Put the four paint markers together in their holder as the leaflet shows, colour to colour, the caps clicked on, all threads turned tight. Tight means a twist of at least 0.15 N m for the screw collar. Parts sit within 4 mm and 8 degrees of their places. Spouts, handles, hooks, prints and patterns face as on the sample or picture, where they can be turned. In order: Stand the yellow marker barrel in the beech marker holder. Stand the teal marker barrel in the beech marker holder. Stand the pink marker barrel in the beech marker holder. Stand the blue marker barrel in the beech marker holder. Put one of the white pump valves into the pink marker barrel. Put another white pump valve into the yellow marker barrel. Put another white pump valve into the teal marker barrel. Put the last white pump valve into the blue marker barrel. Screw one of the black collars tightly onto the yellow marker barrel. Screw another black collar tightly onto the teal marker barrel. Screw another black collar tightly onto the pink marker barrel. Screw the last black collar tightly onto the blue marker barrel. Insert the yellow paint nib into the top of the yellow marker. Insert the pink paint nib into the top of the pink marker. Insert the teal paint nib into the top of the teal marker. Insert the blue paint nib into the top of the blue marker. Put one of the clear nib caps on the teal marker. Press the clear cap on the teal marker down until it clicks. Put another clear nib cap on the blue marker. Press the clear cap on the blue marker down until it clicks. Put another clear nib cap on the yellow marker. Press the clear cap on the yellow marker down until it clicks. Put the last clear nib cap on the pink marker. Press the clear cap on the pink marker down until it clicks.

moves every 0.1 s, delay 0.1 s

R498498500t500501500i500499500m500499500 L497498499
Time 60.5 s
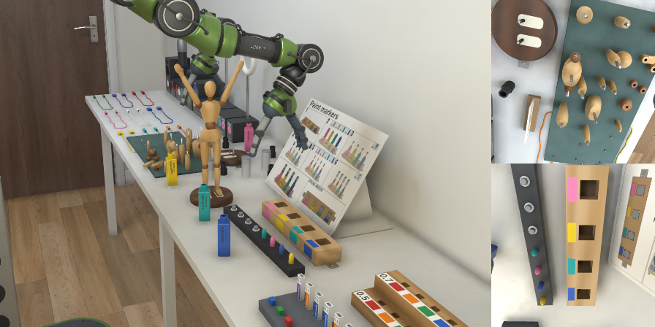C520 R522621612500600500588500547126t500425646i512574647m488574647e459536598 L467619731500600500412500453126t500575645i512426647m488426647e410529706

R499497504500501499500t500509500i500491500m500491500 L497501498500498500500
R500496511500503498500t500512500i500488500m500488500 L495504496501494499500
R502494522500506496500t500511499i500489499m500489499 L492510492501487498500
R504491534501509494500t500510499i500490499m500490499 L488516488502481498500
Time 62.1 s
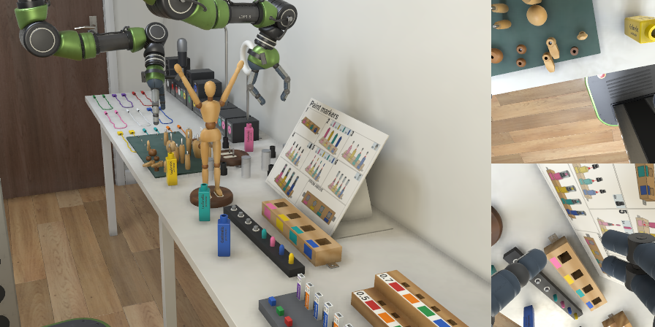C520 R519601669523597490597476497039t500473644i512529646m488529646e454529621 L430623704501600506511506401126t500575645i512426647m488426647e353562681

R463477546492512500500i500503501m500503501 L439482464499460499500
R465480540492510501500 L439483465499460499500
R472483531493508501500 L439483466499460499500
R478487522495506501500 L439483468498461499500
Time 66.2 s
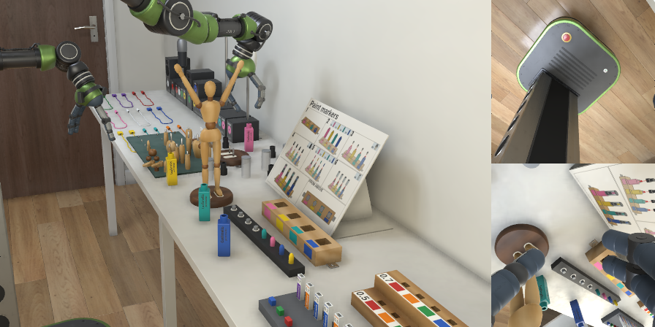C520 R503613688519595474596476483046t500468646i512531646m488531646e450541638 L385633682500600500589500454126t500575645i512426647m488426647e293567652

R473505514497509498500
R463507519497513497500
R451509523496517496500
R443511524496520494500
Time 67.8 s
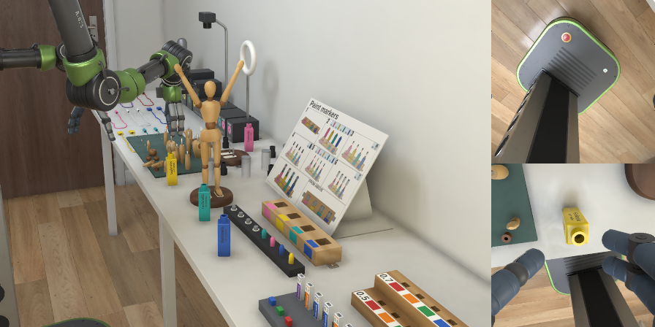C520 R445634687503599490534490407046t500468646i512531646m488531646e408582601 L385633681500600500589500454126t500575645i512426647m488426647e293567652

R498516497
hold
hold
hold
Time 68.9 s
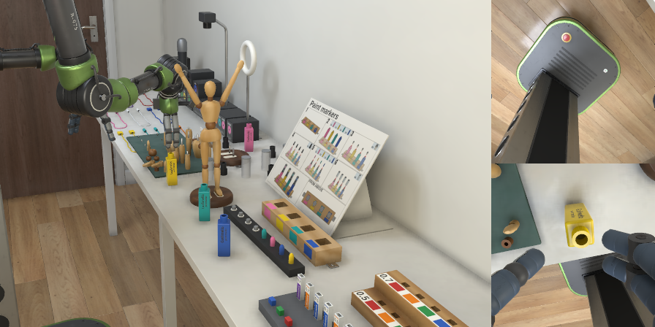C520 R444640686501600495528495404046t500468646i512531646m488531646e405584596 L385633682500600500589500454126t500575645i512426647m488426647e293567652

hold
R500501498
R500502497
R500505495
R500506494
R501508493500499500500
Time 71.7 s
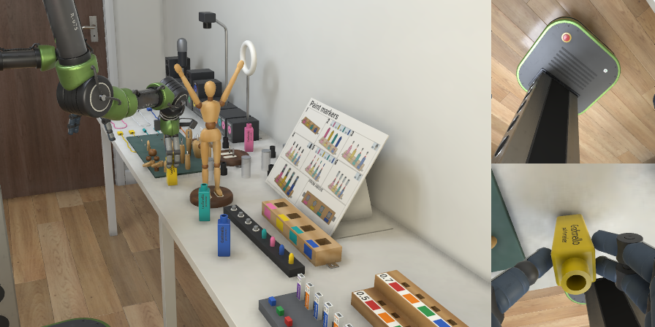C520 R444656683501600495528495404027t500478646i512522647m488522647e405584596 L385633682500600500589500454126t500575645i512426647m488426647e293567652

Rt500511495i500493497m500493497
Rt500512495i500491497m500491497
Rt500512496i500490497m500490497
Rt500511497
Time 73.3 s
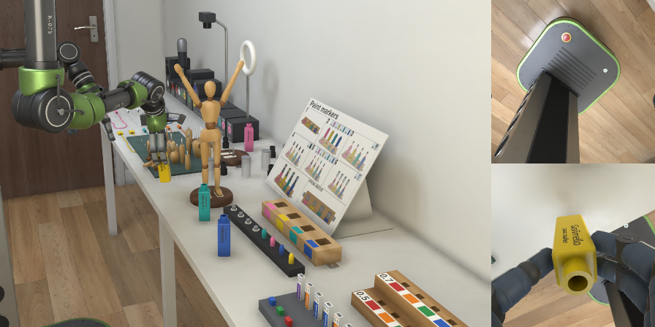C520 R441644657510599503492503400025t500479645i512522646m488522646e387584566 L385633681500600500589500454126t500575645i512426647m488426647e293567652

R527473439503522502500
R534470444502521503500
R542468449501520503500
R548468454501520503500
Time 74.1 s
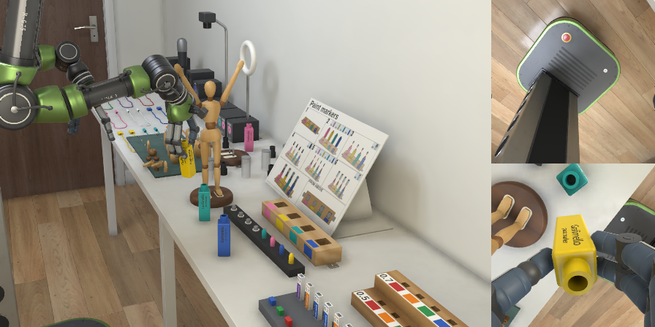C520 R464626623506600505448507415025t500479645i512522646m488522646e374583569 L385633681500600500589500454126t500575645i512426647m488426647e293567652

R572497476498518504500
R572503478498518503500
R572507479498518503500
R571510479497518503500
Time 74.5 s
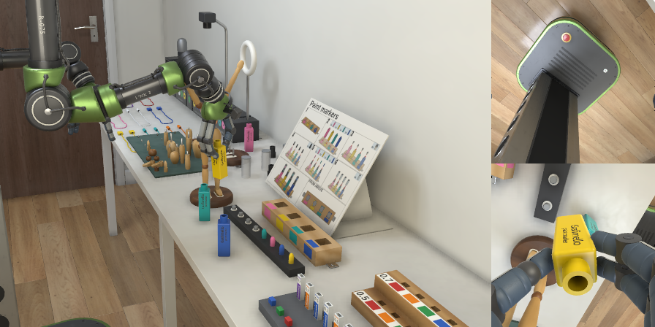C520 R489625614502600502430502429025t500479645i512522646m488522646e396586580 L385633681500600500589500454126t500575645i512426647m488426647e293567652

R570511480498518503500
R570513480498518502500
R569516481498518502500
R567519481498518502500
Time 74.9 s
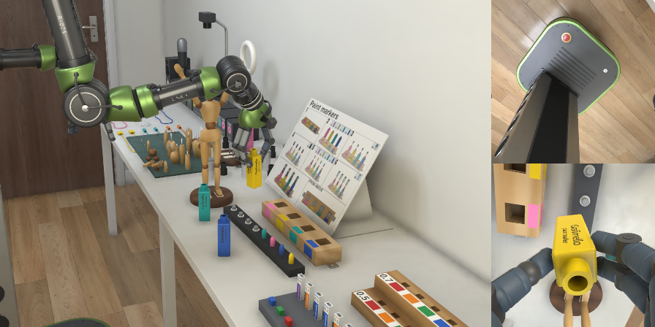C520 R509629608498600500418498442025t500479645i512522646m488522646e412584582 L385633681500600500589500454126t500575645i512426647m488426647e293567652

R558523484498517503500
R548525487498515503500
R530525492499511502500
R515522496499506500500
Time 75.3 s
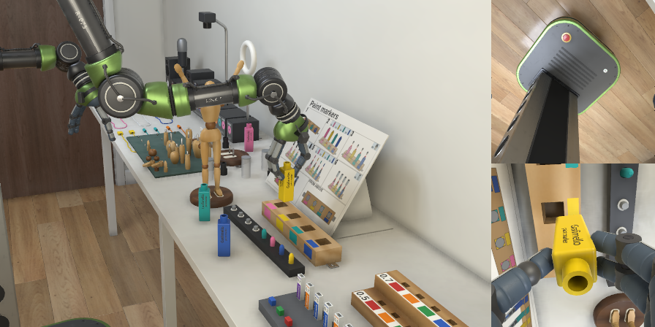C520 R531637602493600498408493461025t500479645i512522646m488522646e434577584 L385633681500600500589500454126t500575645i512426647m488426647e293567652

R504515499
hold
R499502500
hold
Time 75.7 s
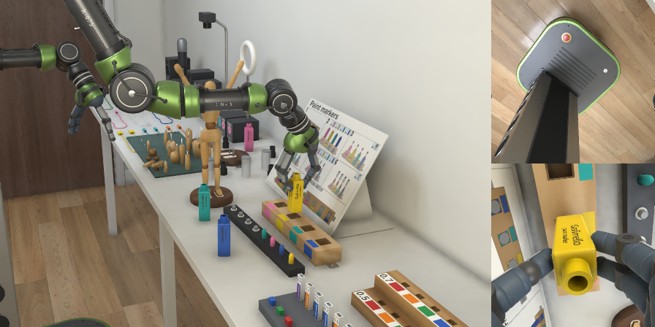C520 R533642601493600498407493464025t500479645i512522646m488522646e436576585 L385633681500600500589500454126t500575645i512426647m488426647e293567652

hold
hold
R499500501
R498501503
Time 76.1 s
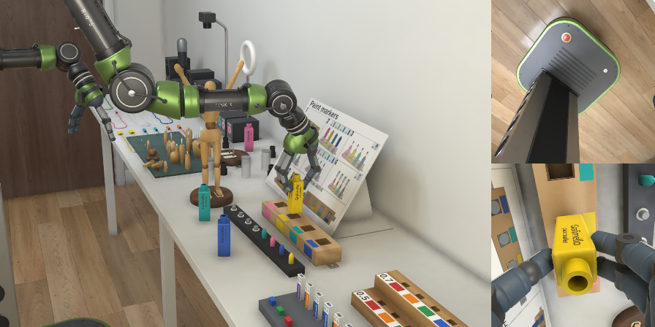C520 R534642601493600498407493464025t500479645i512522646m488522646e436576585 L385633681499600500589500454126t500575645i512426647m488426647e293567652

R498503505
R498504507
R498505507500500499500
R499506506
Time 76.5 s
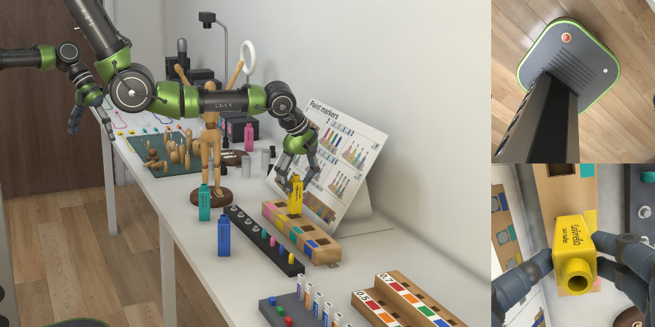C520 R533643602493600498407493464025t500479645i512522646m488522646e436576585 L385633681500600500589500454126t500575645i512426647m488426647e293567652

R499507503
R499507501
R499509500
R499511500
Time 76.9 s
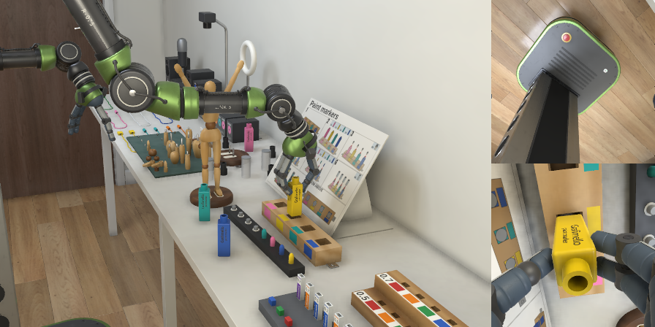C520 R533646604494600498407493464025t500479645i512522646m488522646e436576586 L385633681500600500589500454126t500575645i512426647m488426647e293567652

R499515500
R499517500
R499517500
R499515500
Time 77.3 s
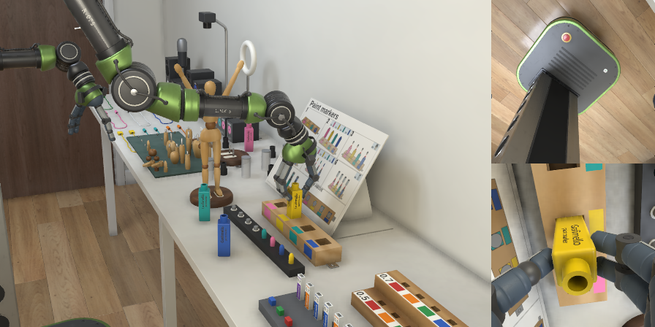C520 R533650604494600498407493464025t500479645i512522646m488522646e437576586 L385633681500600500589500454126t500575645i512426647m488426647e293567652

R499511500
R499508500
R499505500
hold
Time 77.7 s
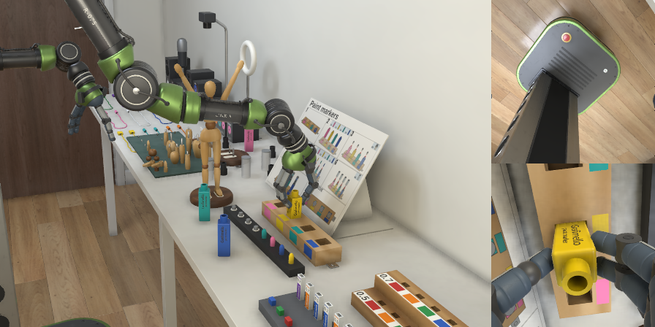C520 R533655604494600498407494464025t500480645i512522646m488522646e438575586 L385633681500600500589500454126t500575645i512426647m488426647e293567652

hold
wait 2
Rt500505499i500495499m500494499
Rt500499500i500499500m500499500
Rt500498500i500501500m500501500
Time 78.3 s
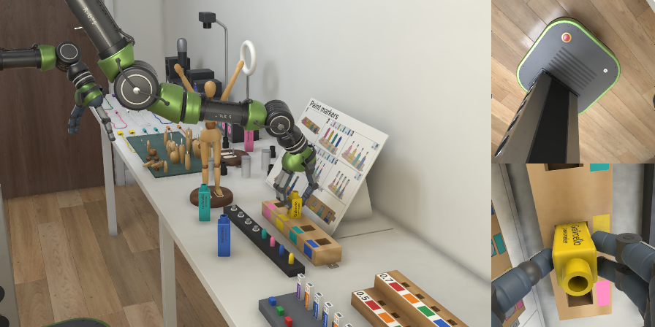C520 R533655604494600498407494464026t500479645i512522646m488522646e438575586 L385633681500600500589500454126t500575645i512426647m488426647e293567652

Rt500497500i500503500m500503500
Rt500497500i500504500m500504500
Rt500497500i500504500m500504500
Rt500496500m500502500
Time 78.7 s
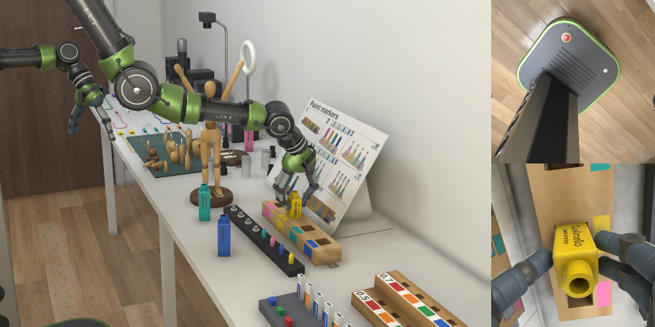C520 R533656604494600498407494464033t500476645i512525646m488526646e438575586 L385633681499600500589500454126t500575645i512426647m488426647e293567652

Rm500501500
Rt500497500m500501500
hold
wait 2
R500491500t500497500i500504500m500503500
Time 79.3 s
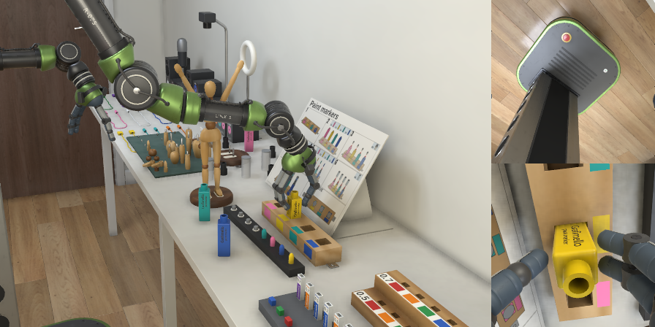C520 R533656604494600498407494464039t500471645i512527646m488528647e438575586 L385633681500600500589500454126t500575645i512426647m488426647e293567652

R499482500500499500500
R498468500500498500500i500503500m500503500
R493459501500495500500
R478456505500486500500
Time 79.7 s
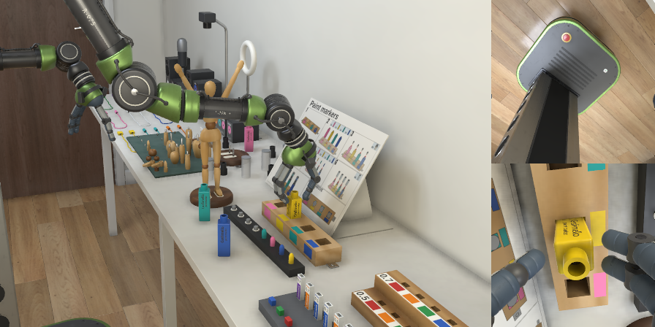C520 R533650604494600498407494463045t500469645i512531646m488531647e437576586 L385633681500600500589500454126t500575645i512426647m488426647e293567652

R460460510500475500500
R445470515501467500500
R436479517501463500500
R432486519501463500500
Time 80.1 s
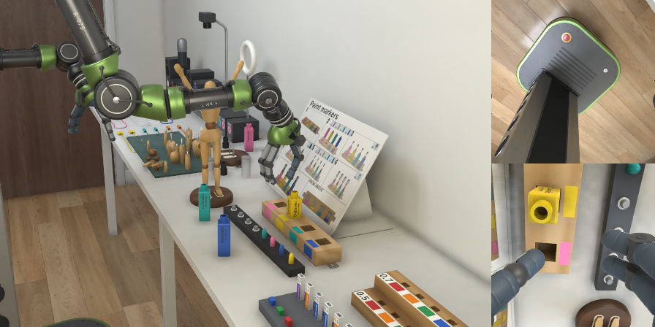C520 R521638607495600497420494440045t500468645i512531646m488531647e426580584 L385633681499600500589500454126t500575645i512426647m488426647e293567652

R430491519501463500500
R430494519501463500500
R430496519501463501500
R430499519500462501500
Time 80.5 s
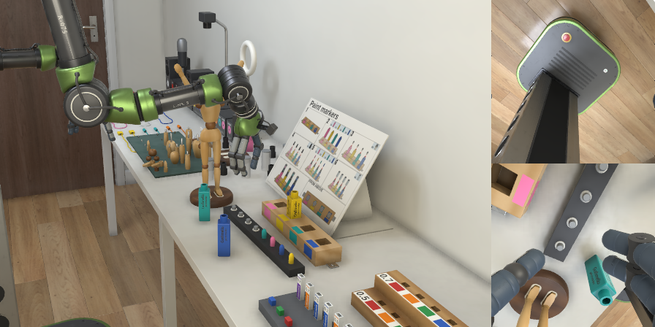C520 R499635613498600496450495413045t500468645i512531646m488531647e410584582 L385633681500600500589500454126t500575645i512426647m488426647e293567652

R432504518500463501500
R441512516500465501500
R453519513500470500500
R471522509500480500500
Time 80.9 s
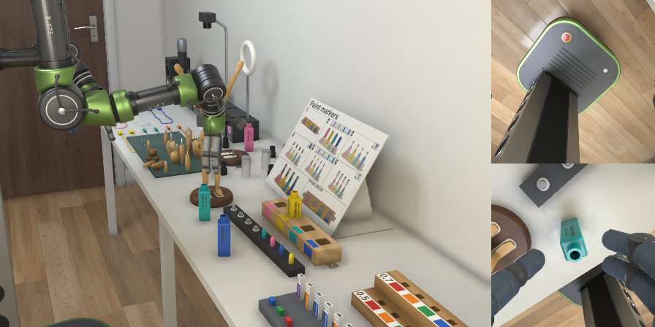C520 R479636619500600495489495401045t500468645i512531646m488531647e396586579 L385633681500600500589500454126t500575645i512426647m488426647e293567652

R485522505
R495515502501496501500
hold
hold
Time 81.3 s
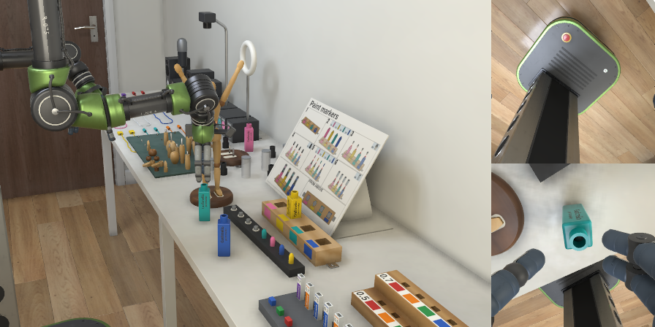C520 R473643621500600495502495400045t500468645i512531646m488531647e392586578 L385633681500600500589500454126t500575645i512426647m488426647e293567652

R499500499500500500500
R499500499
hold
hold
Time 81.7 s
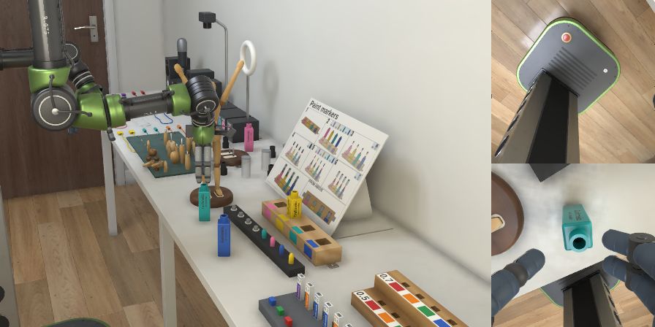C520 R473643621500600495502495400045t500468645i512531646m488531647e392586578 L385633681500600500589500454126t500575645i512426647m488426647e293567652

R500501499
R500502497
R500503496
R500504496
R499505497
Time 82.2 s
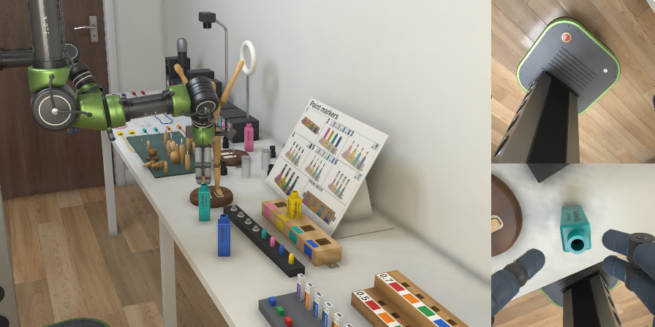C520 R474643620500600495502495400045t500468645i512531646m488531647e392586578 L385633681500600500589500454126t500575645i512426647m488426647e293567652

R499507498
R499509499
R500511499
R500513500
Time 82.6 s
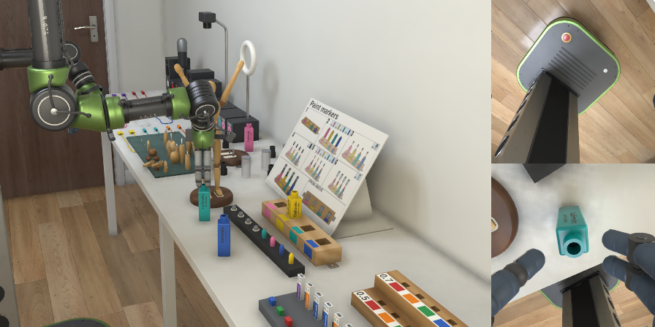C520 R473646619500600495502495400045t500468645i512531646m488531647e392586578 L385633681500600500589500454126t500575645i512426647m488426647e293567652

R500515500
R500516500
R499517500
R500516500
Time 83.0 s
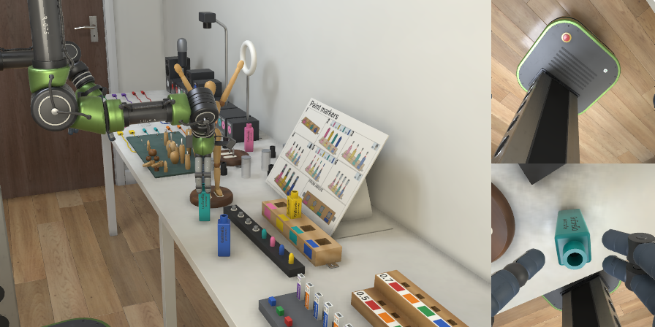C520 R473650619500600495502495400045t500468645i512531646m488531647e392586578 L385633681500600500589500454126t500575645i512426647m488426647e293567652

R499514500
R500511500
R499508500
R499505500
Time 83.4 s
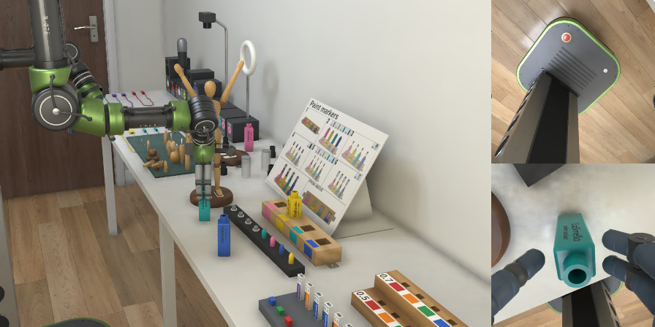C520 R474655619500600495502495400045t500468645i512531646m488531647e393586578 L385633681500600500589500454126t500575645i512426647m488426647e293567652

hold
hold
hold
Rt500503500i500496500m500496500
Rt500511500i500488500m500488500
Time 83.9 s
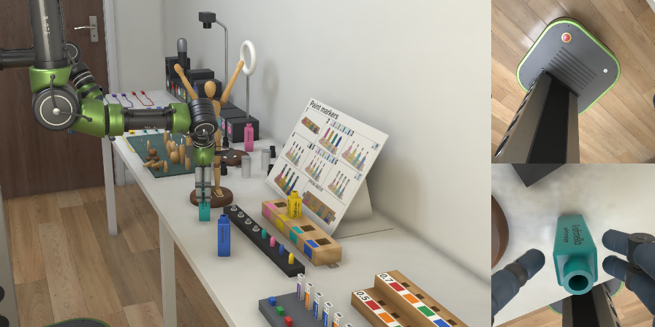C520 R473656619500600495502495400045t500468645i512531646m488531647e393586578 L385633681500600500589500454126t500575645i512426647m488426647e293567652

Rt500511500m500488500
Rt500502500i500499500m500499500
Rt500503499i500497499m500497499
Rt500508497i500494498m500493498
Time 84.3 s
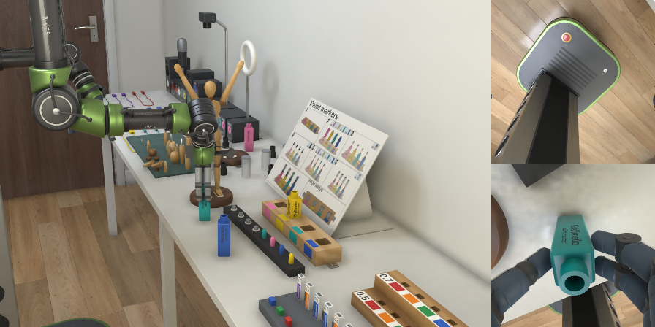C520 R473656619500600495502495400030t500476645i512523647m488523647e393586578 L385633681500600500589500454126t500575645i512426647m488426647e293567652

Rt500513496i500489497m500489497
hold
hold
R502491498500502500500
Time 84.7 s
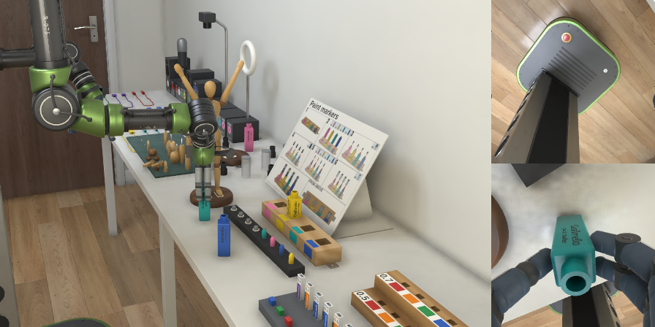C520 R473657619500600495502495400025t500479644i512521646m488521646e393586578 L385633681500600500589500454126t500575645i512426647m488426647e293567652

R506483496500505500500
R516474490500511500500
R528469484500518501500
R541468476500524501500
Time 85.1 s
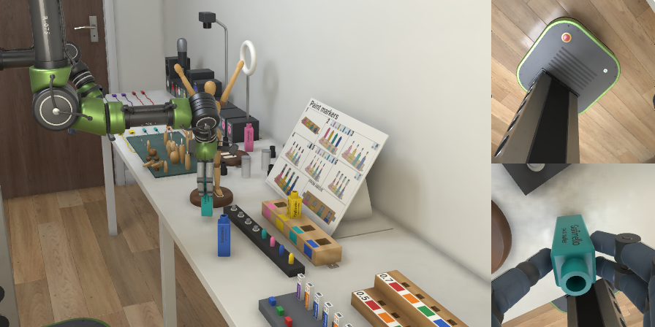C520 R476651618500600495495495400025t500479644i512521646m488521646e393586579 L385633681500600500589500454126t500575645i512426647m488426647e293567652

R552470469500528500500
R558474465500530500500
R562477463500531500500
R563480463500531500500
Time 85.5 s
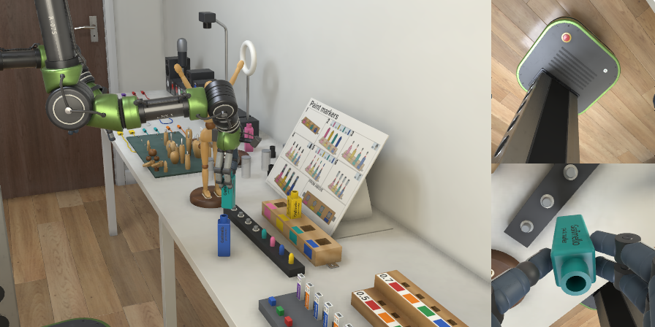C520 R492642608497600496465495406025t500479644i512521646m488521646e401585580 L385633681500600500589500454126t500575645i512426647m488426647e293567652

R564482463499531499500
R564486464499531499500
R565488465499531499500
R566493468499531499500
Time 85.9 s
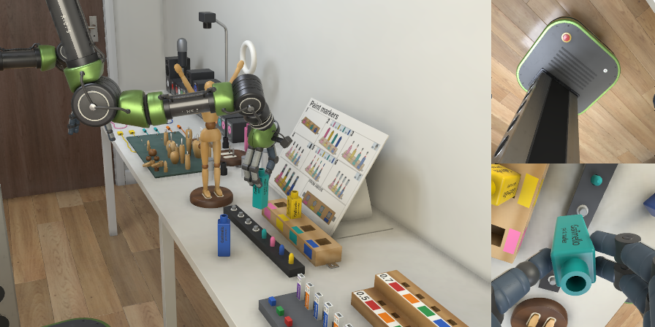C520 R516637595496600497432495427025t500479644i512521646m488521646e420582580 L385633681500600500589500454126t500575645i512426647m488426647e293567652

R567497472499532499500
R560506478499530499500
R551514484500527499500
R532520490500519499500
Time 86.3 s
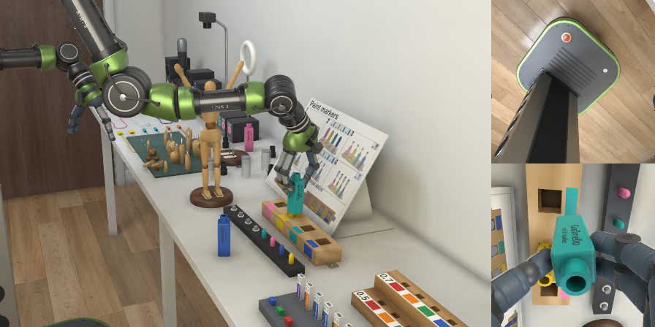C520 R534637587495600498413494451025t500479644i512521646m488521646e434578579 L385633681500600500589500454126t500575645i512426647m488426647e293567652

R516520495
R504515499
hold
hold
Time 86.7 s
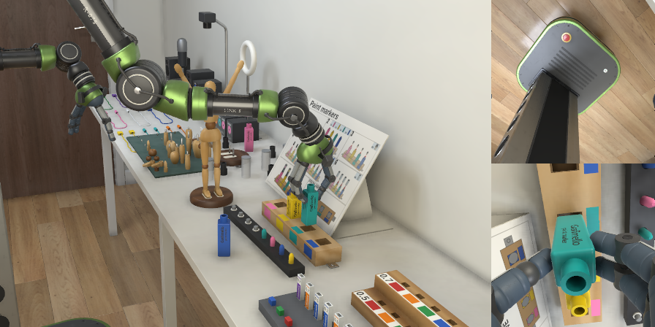C520 R541643585495600499407495462025t500479644i512521646m488521646e442574579 L385633681500600500589500454126t500575645i512426647m488426647e293567652

R499500501499500499500
hold
hold
hold
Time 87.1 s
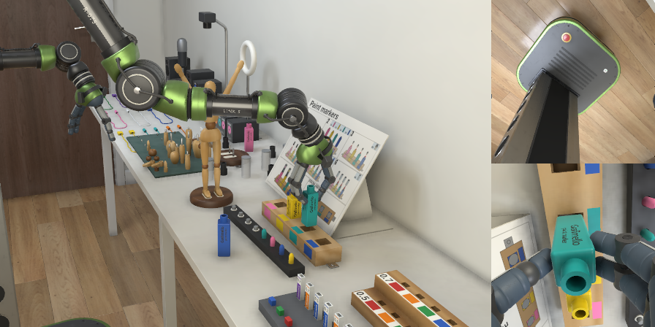C520 R541644585495600498407495463025t500479644i512521646m488521646e442574579 L385633681500600500589500454126t500575645i512426647m488426647e293567652

R498500501
R497501502501501500500
R497502502
R497503502
R498504502
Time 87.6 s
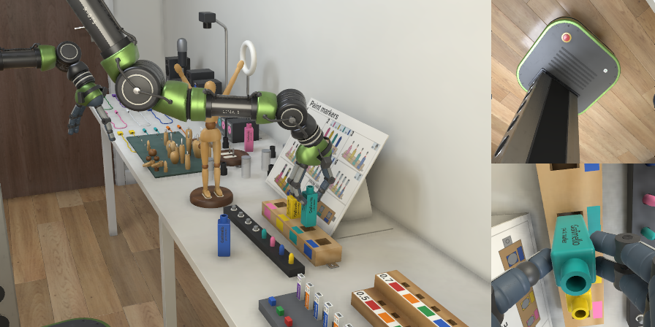C520 R540644586495600499407495463025t500479644i512521646m488521646e441574579 L385633681500600500589500454126t500575645i512426647m488426647e293567652

R498506501
R499508501
R499511500
R499515500
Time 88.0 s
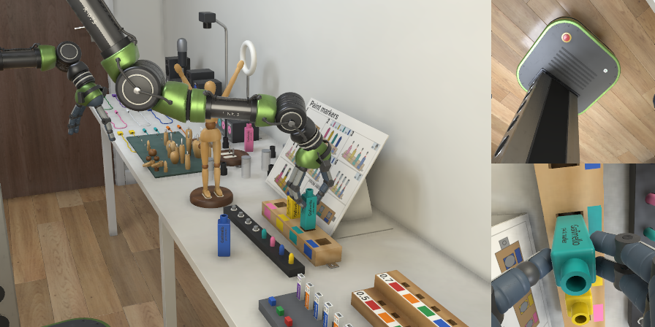C520 R540647586495600499407495463025t500479644i512521646m488521646e441574580 L385633681500600500589500454126t500575645i512426647m488426647e293567652

R499517500
R499517500
R499515500
R499511500
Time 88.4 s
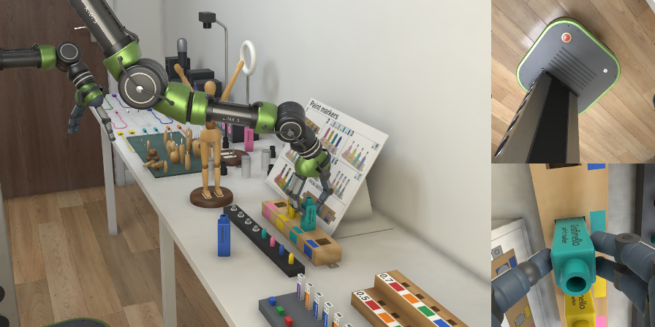C520 R540653586495600499407495463025t500479644i512521646m488521646e443573580 L385633681500600500589500454126t500575645i512426647m488426647e293567652

R499508500
hold
R499502500
hold
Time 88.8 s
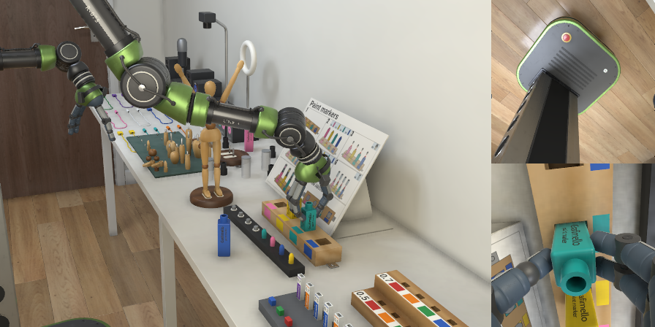C520 R540655586495600499407495463025t500479644i512521646m488521646e444572580 L385633681500600500589500454126t500575645i512426647m488426647e293567652

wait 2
Rt500505499i500495499m500495499
Rt500499500i500499500m500499500
Rt500498500i500501500m500501500
Rt500497500i500503500m500503500
Rt500497500i500504500m500504500
Rt500497500i500504500m500504500
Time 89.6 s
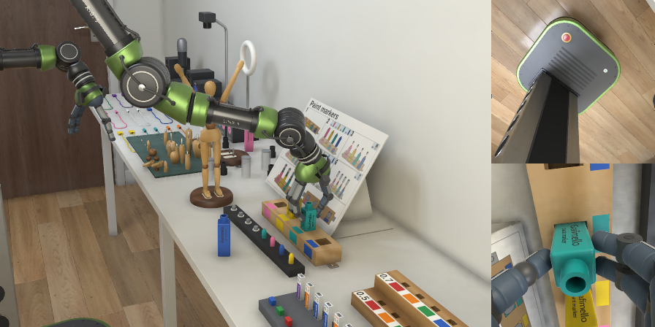C520 R540656586495600499407495463029t500476645i512523646m488523646e444572580 L385633681500600500589500454126t500575645i512426647m488426647e293567652

Rt500497500i500503500m500503500
Ri500502500m500502500
Rt500498501
Ri500501500m500501500
hold
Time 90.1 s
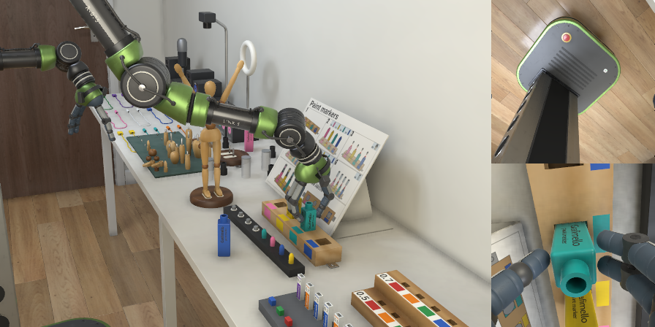C520 R540656586495600499407495463039t500472645i512527646m488527647e444572580 L385633681500600500589500454126t500575645i512426647m488426647e293567652

Rt500499500
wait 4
R498499501
hold
hold
hold
R499491500t500497500i500504500m500503500
R499482500
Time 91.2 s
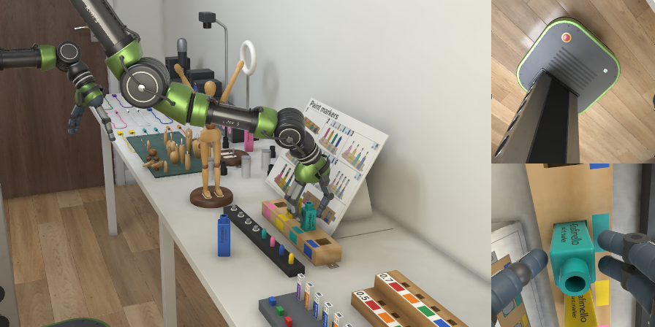C520 R540656586495600499407495463040t500471645i512527646m488528647e444572580 L385633681500600500589500454126t500575645i512426647m488426647e293567652

R500469501i500503500m500503500
R500458503499500501500
R501447510496499505500
R501440517494498509500
